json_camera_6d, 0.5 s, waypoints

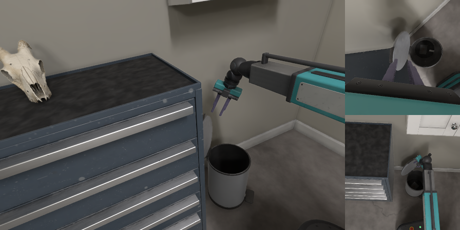R 241 -19 952, -19 73 65, 88 42 -22, 36. Camera 1222, -12 -83 -54
{"arm": {"position": [0.241, -0.019, 0.952], "rotation": [0.435, -0.531, 0.727, 0.880, 0.422, -0.218], "gripper": 0.036}}

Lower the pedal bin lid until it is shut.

{"arm": {"position": [0.193, -0.022, 0.979], "rotation": [0.434, -0.531, 0.727, 0.879, 0.425, -0.214], "gripper": 0.036}}
